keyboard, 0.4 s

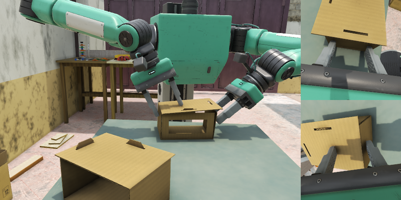R 49 175 628, 43 90 1, -90 43 -5, 61. L 187 202 639, -74 67 -4, -6 0 100, 60. Camera 254, 0 24 97, 100 -1 0

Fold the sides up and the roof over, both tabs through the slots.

R> a1 s1 x1 L> a5
